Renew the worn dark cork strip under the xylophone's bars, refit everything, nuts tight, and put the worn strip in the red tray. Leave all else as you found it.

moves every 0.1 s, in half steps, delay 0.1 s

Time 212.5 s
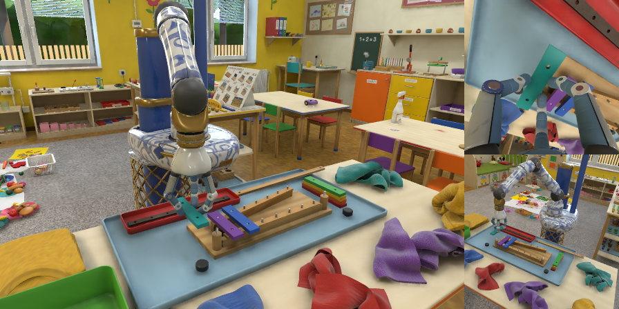C520 R481589417499600499584501554031t500471647i515511647m480512645e460489485

R614504550
R609508550
R594520544
R575534534
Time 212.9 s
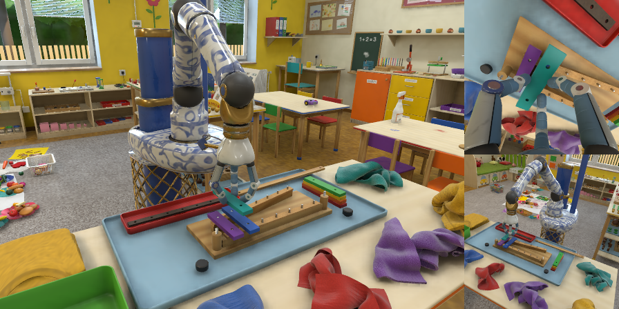C520 R505590427499600500584501555031t500471647i515511647m480512645e471488488

R545540521
R520538508
R505522503
hold
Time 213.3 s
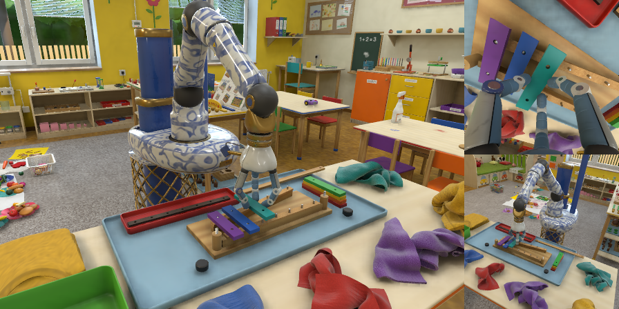C520 R513598431499600500584501555031t500471647i515511647m480512645e475491486

hold
R498502499500498500500
hold
R500502500
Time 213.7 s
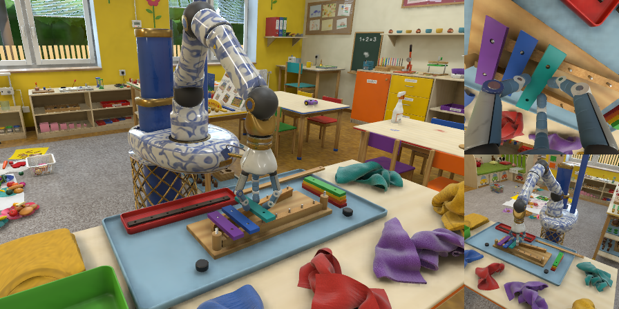C520 R513598431499600500583501555031t500471647i515511647m480512645e474491486

hold
R499506502500502500500
R496508503500504500500
R497510501500504500500
R500512500
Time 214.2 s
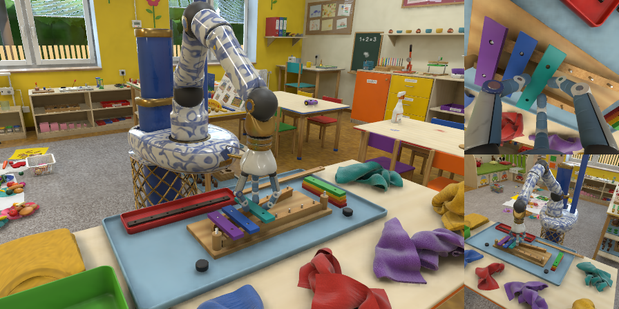C520 R513599432499600500584501554031t500471647i515511647m480512645e475491486

R500514500
R500514500
R500512500
R500512500
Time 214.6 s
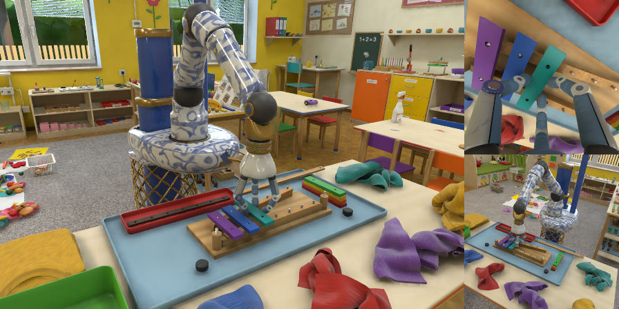C520 R513601432499600500584501554031t500471647i515511647m480512645e475492485

R499508502
hold
hold
Ri498495498m499497500
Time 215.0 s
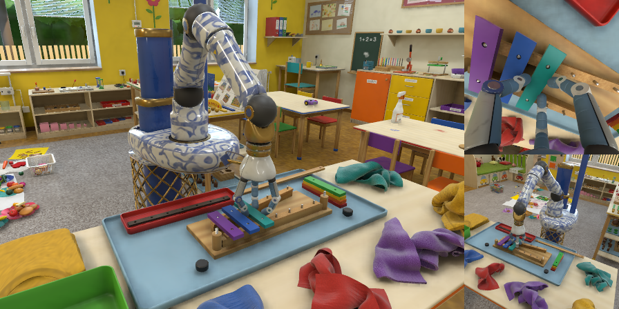C520 R513602432499600500584501554031t500471647i515511647m480512645e475493485

R502502501t500503499i499497499m500499500
R504502502t500499500i501500500m500501500
R505502503m499501500
R504500502t500499500i502501500m498501500
R502494501t500499500i502501500m497501500
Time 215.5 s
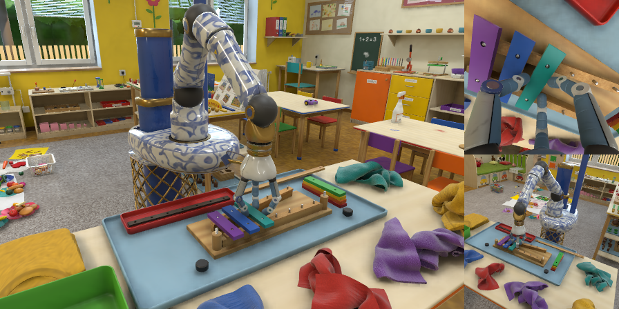C520 R514602432499600500584501554034t500469647i516511647m479513645e475493485

R502490501i502502500m498501500
R502482501t500499499
R502476501t500500499i502501500
R511472510t500502500i507503500m499500501
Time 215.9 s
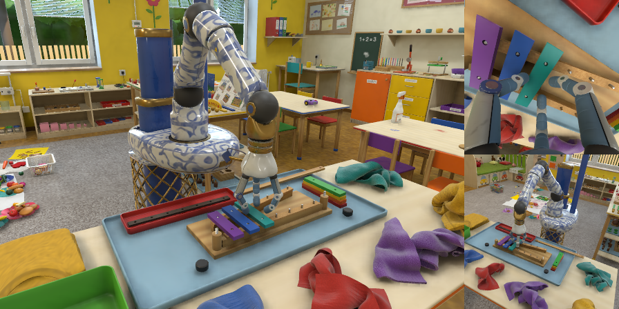C520 R514599432499600500584501554038t500467647i518512647m477513646e475491486

R525470522t500503500m498501501
R546476537t500503500
R566486552500498500500i503500500
R580494563
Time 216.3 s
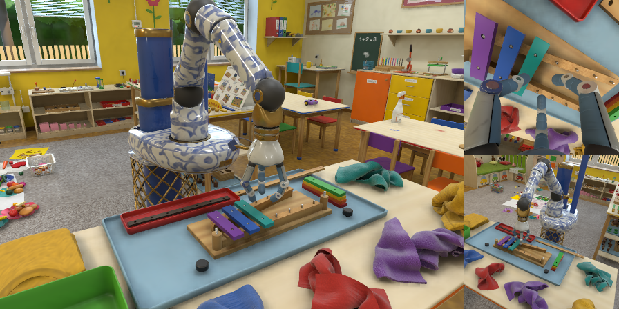C520 R521593438499600500584501554042t500470647i524515647m475514646e479488491

R585498571500498500500
R590502575
R590502573501498498500
R590502573501498498500
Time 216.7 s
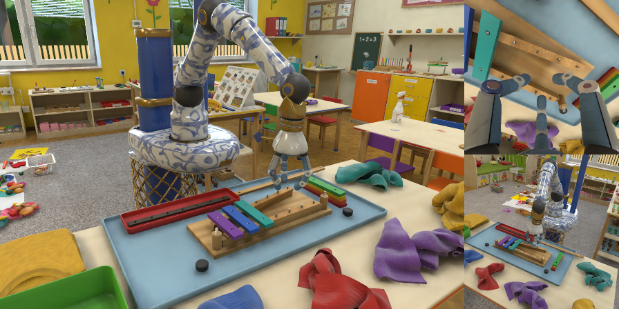C520 R540592453499600499584501555042t500471647i525514647m475514646e488487496

R589504573500496500500
R588506574
R585508571
R574520561501498498500
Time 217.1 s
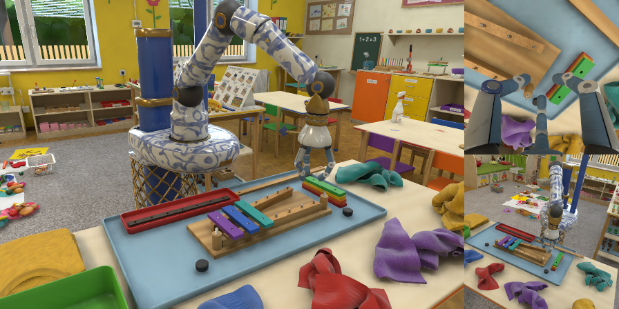C520 R559593469498600499583502556042t500471647i525514647m475514646e499490501

R559530548
R535536529
R518534514
R505520503
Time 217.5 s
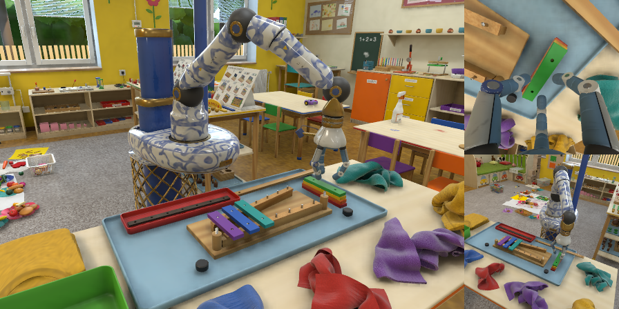C520 R569598478499600500582501557042t500471647i525514647m475514646e506495502

R500508500
hold
hold
R500502500
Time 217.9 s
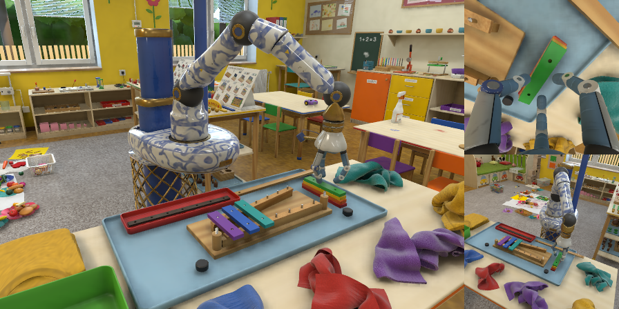C520 R570600478499600500582501557042t500471647i525514647m475514646e506495502

R499506502500498500500
R501512503
R502514501
R502514501500498500500
R499514502
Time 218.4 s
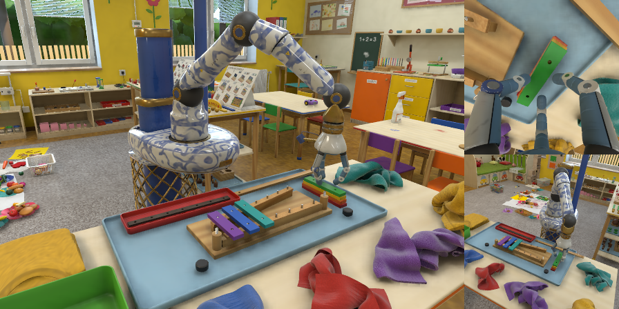C520 R570602478499600500581501558042t500471647i525514647m475514646e507496502

R499514502
R500512500
R500512500
R500510500
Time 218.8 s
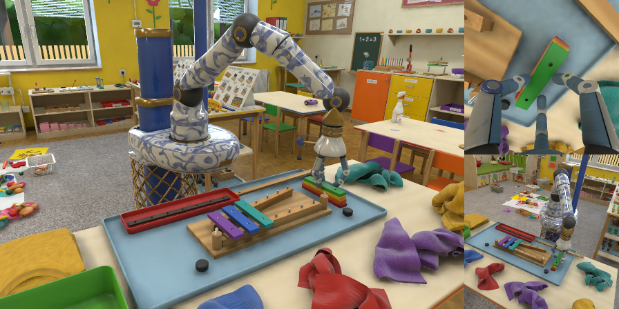C520 R570604478499600500581501559042t500471647i525514647m475514646e507497501

R500506500
hold
R500502500
hold
Rt500504500i496498500m504498500
Rt500505500i495498500
Rt500499500i495497500
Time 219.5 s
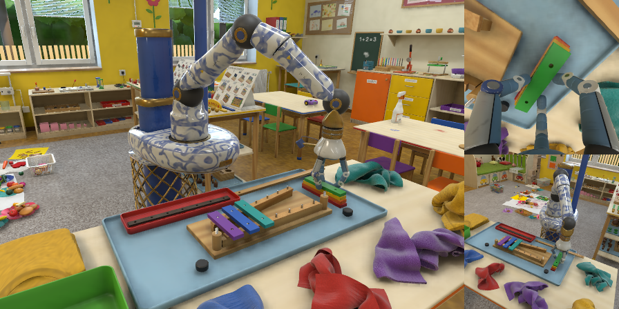C520 R570605478499600500581501559040t500472647i524514647m477514647e508498501

Rt500499500i495497500m499500500
Ri498498500
Rt500507498i497497498m504497498
R500500500t500508498i496497498m507496498
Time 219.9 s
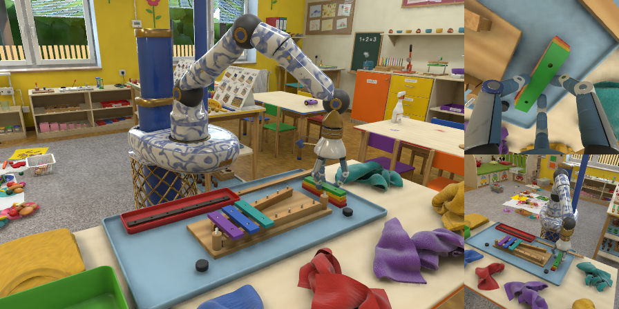C520 R570605478499600500581501559037t500471647i520512647m477514647e508498501

R500496500i497497498m506496498
R498486499i497496498m503496499
R495468497m501496499
R484454487i498495498
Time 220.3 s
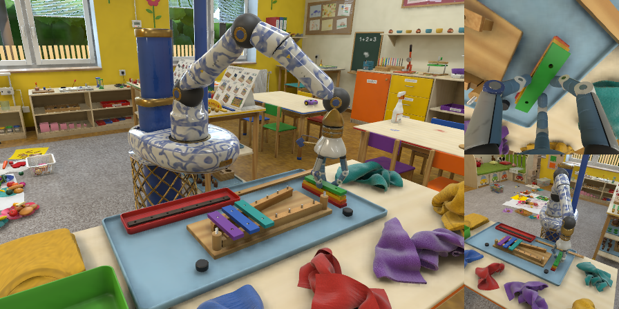C520 R570603478499600500581501559033t500473647i519513646m481513646e506496502

R461450466500502500500
R436458445
R415474429500502500500
R405492422500502500500i499496499m500495499
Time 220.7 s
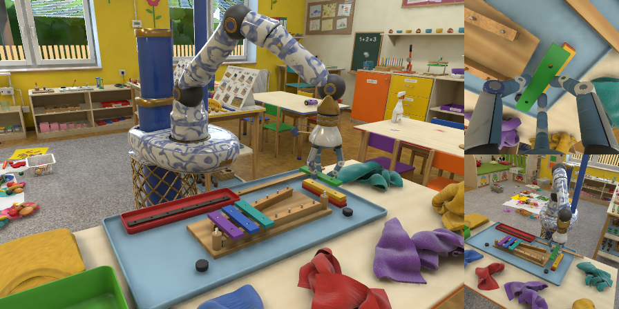C520 R560593470499600499582501558033t500472647i519512646m481513646e496489500

R404500419500502500500
R403502418
R404502419499502502500t500506498i497497499m504497499
R407506423499504502500
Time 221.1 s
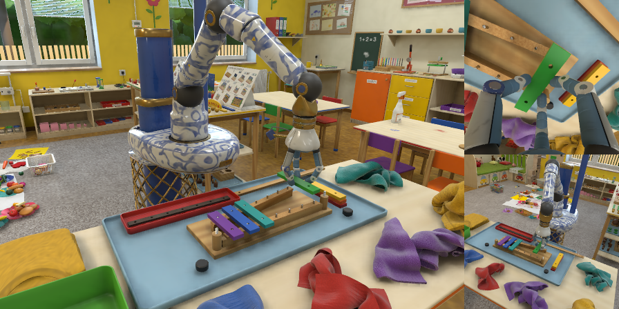C520 R539592453500600500582500557033t500472647i519512646m480512646e485487495

R419514434
R435524447
R459530466
R480528483
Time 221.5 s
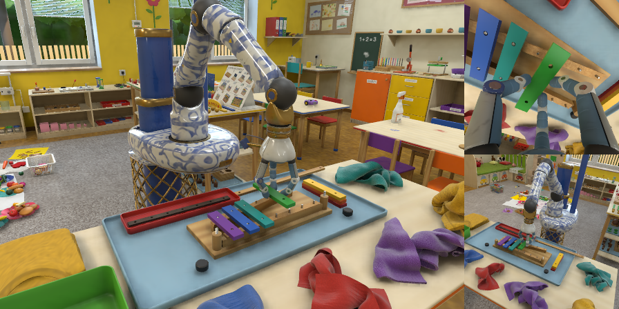C520 R523595439500600500583501556032t500472647i518513646m482512646e479489489

R492518494i498496499m501496499
R498506499500500500500
hold
hold
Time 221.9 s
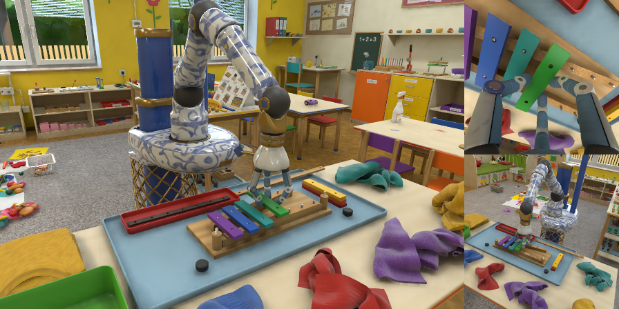C520 R522598438499600500583501555032t500472647i518512646m482512646e478490488

hold
R498506504
R498510504
R499512502
R502512501
R500514500i499495499
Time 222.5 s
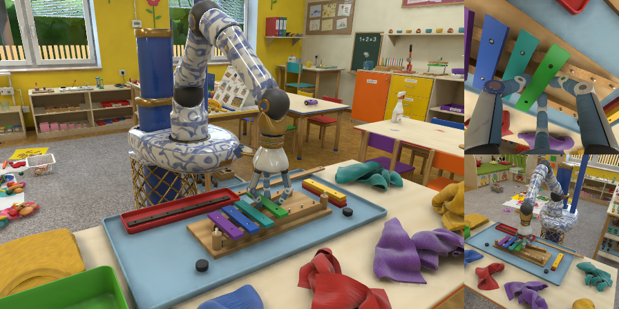C520 R522600439499600500583501556032t500472647i518512646m482512646e479491488

R500514500
R500514500
R500512500
hold
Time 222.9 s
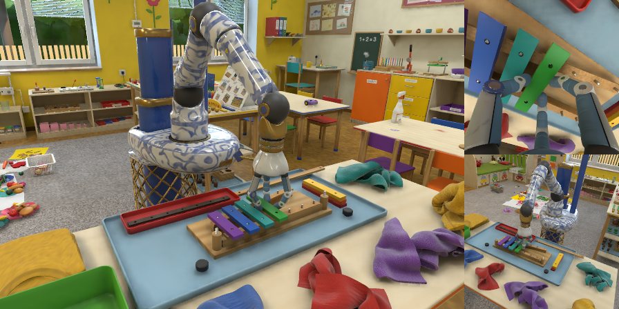C520 R522602439499600500583501556032t500472647i518512646m482512646e479492487

hold
R504502502t500505499i499496499m500497499
R505502503t500502500i500498500m500499500
R504500505t500500499i500501500m500501500
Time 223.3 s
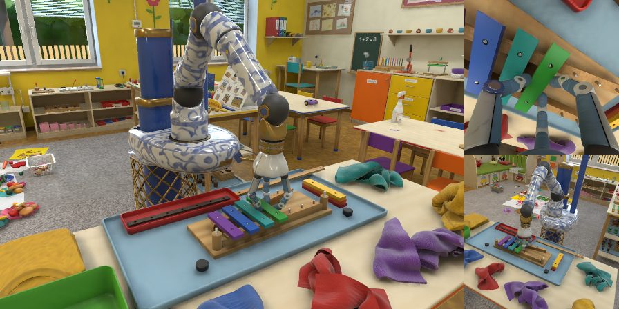C520 R522603439499600500583501555032t500471647i518512646m482512646e480492487

Rt500500499i501501500m499501500
R504496502t500500499i502502500m498502500
R502488501t500499500i503502500m497502500
R502480501
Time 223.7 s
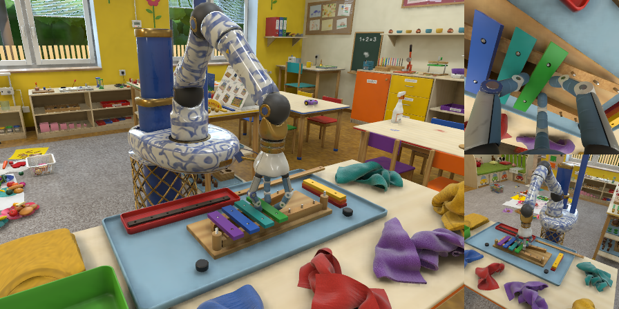C520 R522602439499600500583501555037t500468647i519513646m481513646e479491488

R503476504
R512470508t500502499i503501500m497501500
R524468519t500503499i504501500
R547474540m497500501
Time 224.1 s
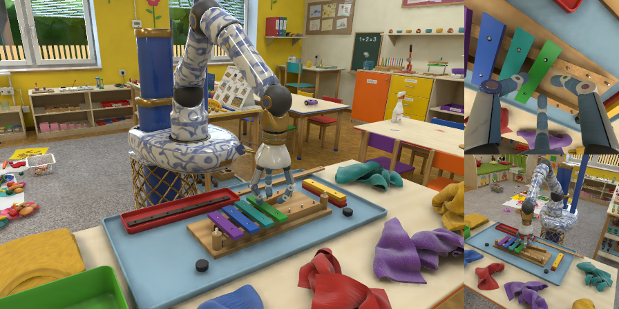C520 R524595440499600500583501555040t500469647i522514646m478514646e479488491

R569484558m498500501
R586492569
R590500573
R593502577500498500500
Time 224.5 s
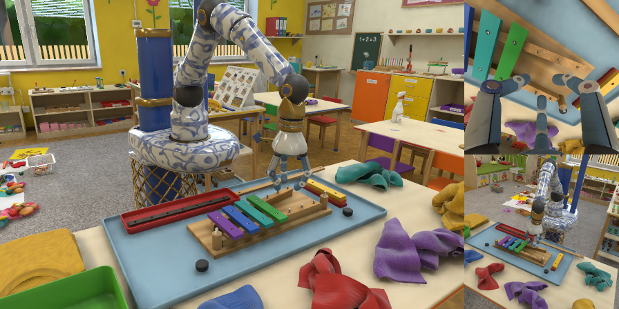C520 R539592453499600499583501555042t500471646i525515646m475515647e488487496

R593502577
R593506577
R589514573
R576530562
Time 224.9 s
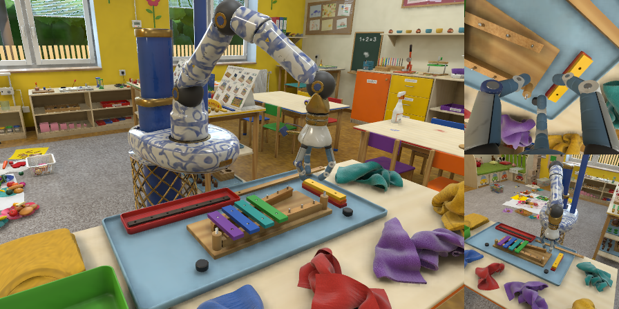C520 R559593470499600499583502556042t500471646i525515646m475515647e499490501

R557542547501498498500
R533544528
R514540512
R504524502
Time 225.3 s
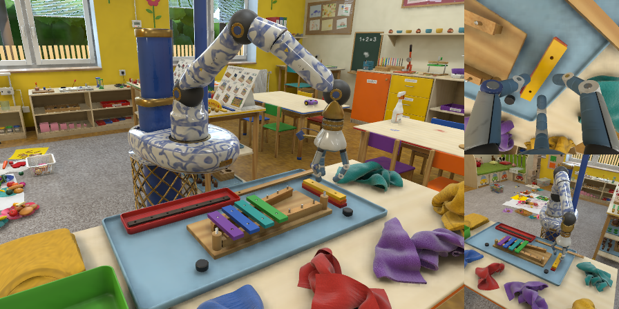C520 R570601478499600500582501557042t500471646i525515646m475515647e507496502

R500510500
hold
hold
R500502500
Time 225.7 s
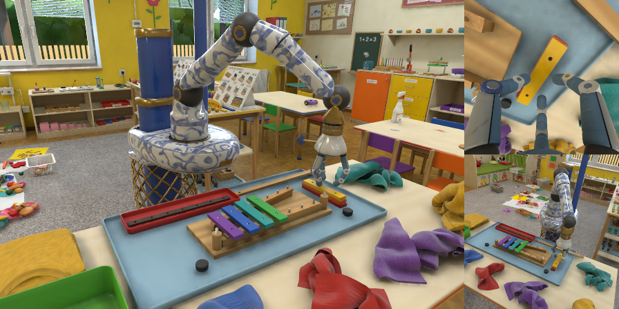C520 R570603478499600500582501557042t500471646i525515646m475515647e507496502

R500506500
R500512500
R497514501
R497514501
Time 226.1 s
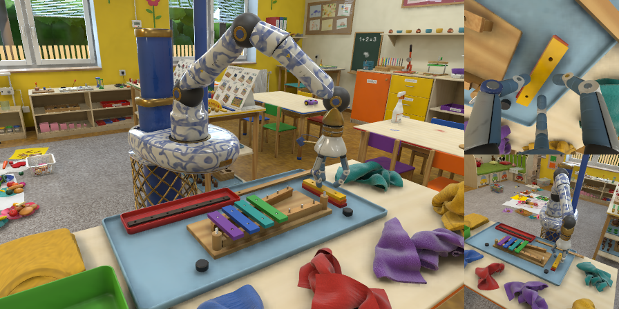C520 R570604478499600500582501557042t500471646i525515646m475515647e507497502

R500512500
R500512500
R500512500
R500512500
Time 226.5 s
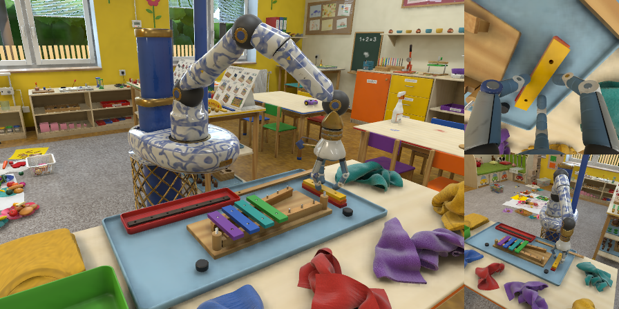C520 R570607478499600500582501557042t500471646i525515646m475515647e508498501

R500510500
hold
R500504500
hold
hold
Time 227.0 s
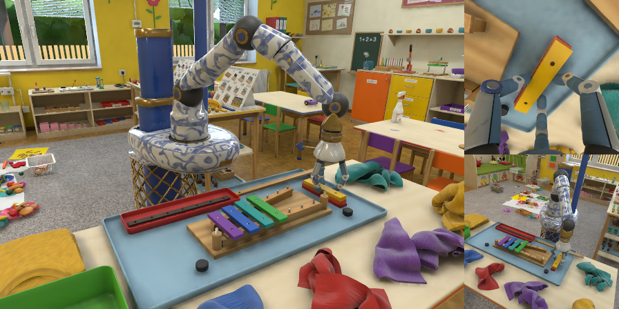C520 R570608478499600500582501557042t500471646i525515646m475515647e508499501

Rt500504500i497498500m504497500
hold
Rt500502500m505497500
Rt500499500i497497501m499500500
Ri496497500
